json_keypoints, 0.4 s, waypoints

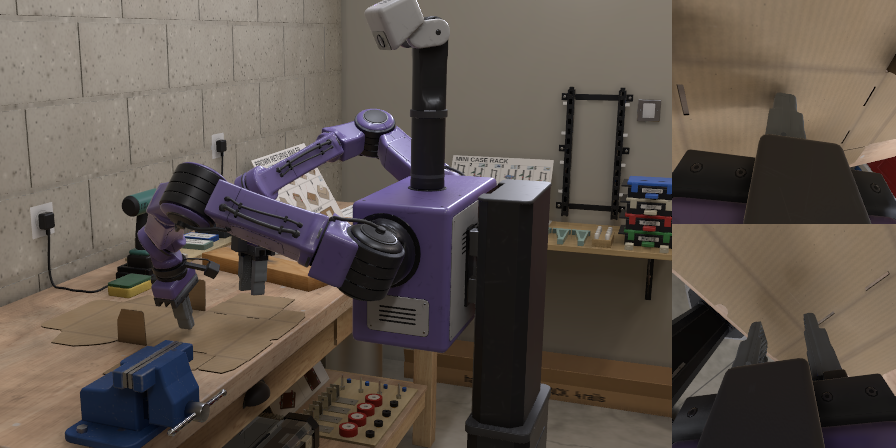R 451 -67 971, 2 11 -99, 86 -50 -4, 40. L 558 22 908, 1 -34 -94, 3 -94 34, 0. Base. Camera -398 1443 1487, 39 -90 -22, -92 -40 0
{"right": {"points": [448.6, -80.9, 1090.2, 424.9, -52.2, 972.2, 476.8, -82.4, 969.7]}, "left": {"points": [557.6, 63.4, 1020.3, 558.8, 12.7, 911.0, 558.2, 31.5, 904.2]}, "base": [0.0, 0.0, 0.000]}

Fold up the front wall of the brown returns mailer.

{"right": {"points": [372.0, -42.2, 1052.0, 351.7, -41.2, 930.0, 411.5, -41.9, 934.8]}, "left": {"points": [557.3, 63.3, 1001.4, 558.6, 12.5, 892.3, 558.1, 31.2, 885.4]}}
